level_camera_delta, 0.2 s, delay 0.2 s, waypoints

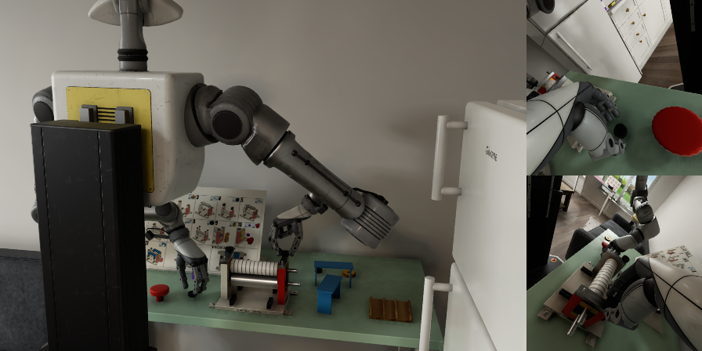R 72 553 1487, -5 100 1, -98 -5 18, 17, tips 16 33 134, 26 67 135, 7 67 135, -11 47 60. L -212 675 1495, 2 100 -2, -76 3 65, 40, tips 14 -23 134, 26 -79 135, 7 -79 135, -11 -44 72. Base. Camera 707, 0 21 98, 100 -1 0

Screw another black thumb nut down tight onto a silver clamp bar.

R500501500501500499484t499516495i498491497m499492497r500500500 L502514500500500500475t502487501i500511500m500512500r500500500 B500500500
